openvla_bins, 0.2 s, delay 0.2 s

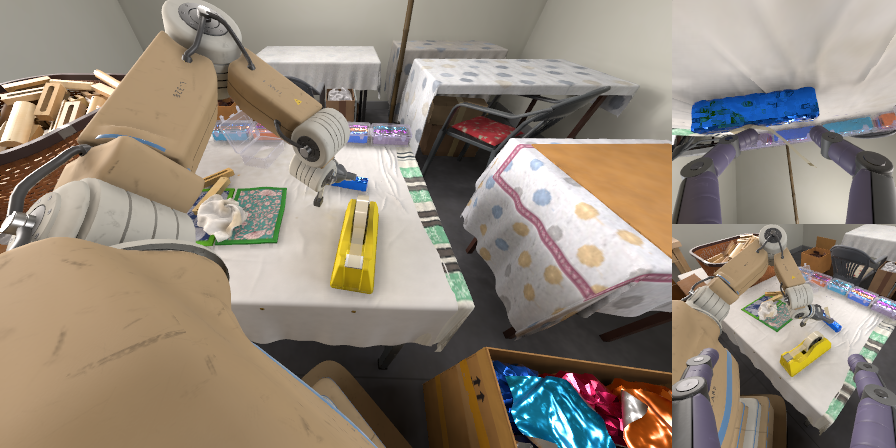R 160 -44 86, -61 -9 79, 74 -43 52, 126, tips 0 -74 146, 0 74 147. L 2 -148 643, 19 -19 96, -95 -27 13, 52, tips 0 34 146, 0 -34 146. Camera 418, 0 -68 -73

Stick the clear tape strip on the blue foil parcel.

128 128 128 128 128 128 255 128 128 128 128 128 128 127 127 128 128 128 128 126 128 128 129 128 127 129
